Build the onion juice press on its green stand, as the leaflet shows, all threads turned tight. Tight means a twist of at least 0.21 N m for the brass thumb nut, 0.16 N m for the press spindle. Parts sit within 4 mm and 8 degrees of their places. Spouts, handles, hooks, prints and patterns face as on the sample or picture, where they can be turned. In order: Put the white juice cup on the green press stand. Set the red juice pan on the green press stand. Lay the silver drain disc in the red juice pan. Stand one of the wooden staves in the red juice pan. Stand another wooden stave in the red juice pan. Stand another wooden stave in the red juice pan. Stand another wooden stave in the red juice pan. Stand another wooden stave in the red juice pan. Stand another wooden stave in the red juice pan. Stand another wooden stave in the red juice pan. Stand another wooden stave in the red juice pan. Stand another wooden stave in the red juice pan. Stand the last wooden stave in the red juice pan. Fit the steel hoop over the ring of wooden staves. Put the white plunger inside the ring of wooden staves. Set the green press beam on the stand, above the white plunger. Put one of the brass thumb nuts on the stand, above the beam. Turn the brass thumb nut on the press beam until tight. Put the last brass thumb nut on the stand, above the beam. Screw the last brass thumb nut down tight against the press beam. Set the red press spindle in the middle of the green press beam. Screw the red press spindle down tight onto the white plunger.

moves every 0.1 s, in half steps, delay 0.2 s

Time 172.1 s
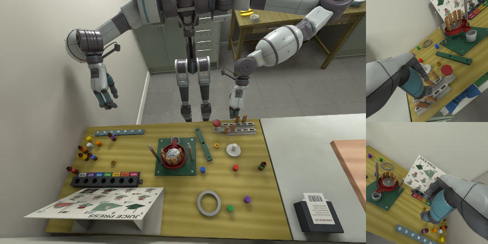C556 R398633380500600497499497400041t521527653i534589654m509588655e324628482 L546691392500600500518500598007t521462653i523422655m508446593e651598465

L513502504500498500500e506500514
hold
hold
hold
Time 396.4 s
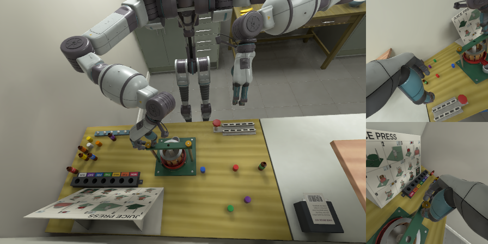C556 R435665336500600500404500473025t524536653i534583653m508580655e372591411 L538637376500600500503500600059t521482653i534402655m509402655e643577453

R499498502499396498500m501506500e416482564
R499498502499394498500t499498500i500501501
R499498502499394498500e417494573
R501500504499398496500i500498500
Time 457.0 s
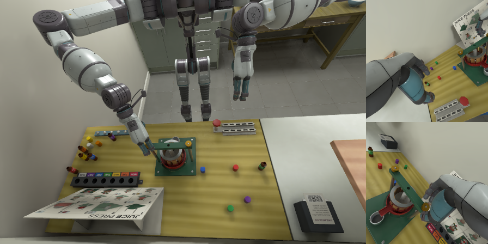C556 R435663336500600500540500408041t521527653i534588655m509589655e345575436 L537630377501600496503504600059t521482653i534402655m509402655e644575454

R500508500e497508495 L501514490e501568482
R500510500e492516493 L501512484498500499500e503616470
R501506498502500501500e485522493 L502518488e500640466
R501500498e485522493 L502530501500500500500e494642471
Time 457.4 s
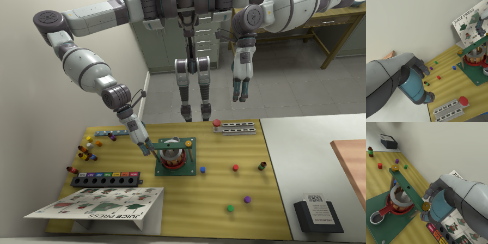C556 R435665336501600500540500408041t521527653i534588655m509589655e345577435 L537633375501600496503504600059t521482653i534402655m509402655e644588451

R500498500e491516495 L501538511504500499500e488636478
R499496502 L502522513e485602487
Le489550495
hold
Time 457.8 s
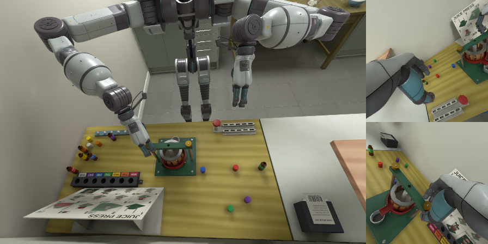C556 R435665336500600500539500408041t521527653i534588655m509589655e342581435 L537639376500600498503502600059t521482653i534402655m509402655e642615446

hold
hold
Rt500502500i500498500m500497500
Rt500505500i500495500m500495500
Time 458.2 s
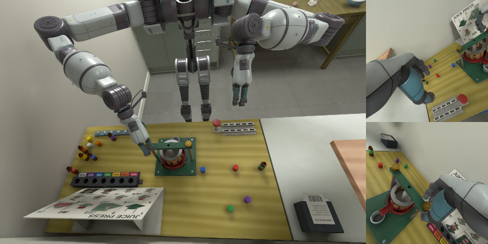C556 R435665336500600500540500408041t521527653i534588655m509589655e343580435 L538639376501600498503502600059t521482653i534402655m509402655e642617446

Rm500495500
Rt500504500i500495500m500495500
Rt500504500i500495500m500495500
Rt500504500i500495500m500495500
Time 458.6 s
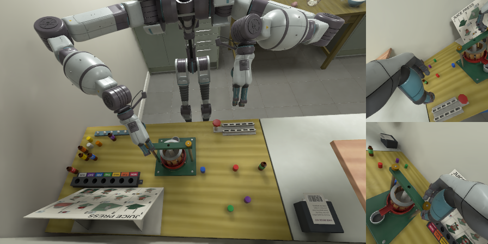C556 R435665336500600501540500408031t522532653i534583655m509583655e343580434 L538639376501600498503502600059t521482653i534402655m509402655e642617446

Rt500504500i499500500m500495500
R500502500t500504500i500501500m500495500
Rt500499500m500494500
Rt500505499i500495499m500497499
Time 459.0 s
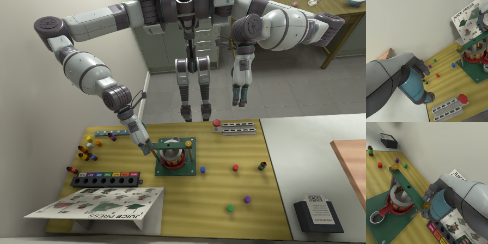C556 R435665336500600501540500408024t522536653i534582655m509577655e343580434 L537639376501600498503502600059t521482653i534402655m509402655e642617446

R500500500t501516495i499490497m500493496
R499500502t502525492i498486496m499489494
Rt502526491i498485495m499489494
R501498502
hold
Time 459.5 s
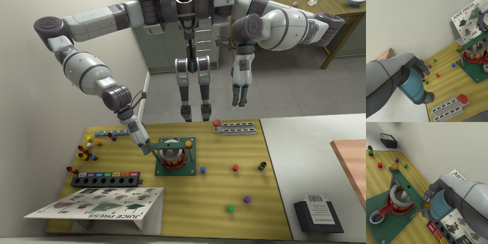C556 R435665336500600500539500408020t522538653i534581655m509575654e342581435 L537639376501600498503502600059t521482653i534402655m509402655e642617446

Ri498484495
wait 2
Rt501513497i499492498m500495498
Rt500499500i501500500m500499500
Ri500501500m500501500
Ri500501500
Rt500500499i500501500m500501500
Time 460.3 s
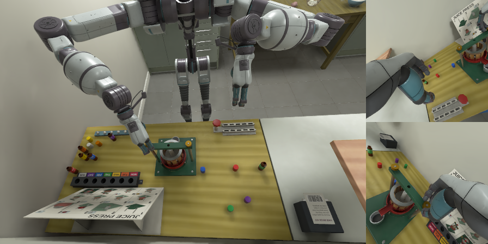C556 R435665336500600500539500408022t522536653i534582655m508576654e342581435 L537639376501600498503502600059t521482653i534402655m509402655e642617446

Rt500499500i500502500
Rt500496500i500504500m500504499
Rt500496500i500503500m500504499
Rt500498500i500501500m500504499
Rm500503500
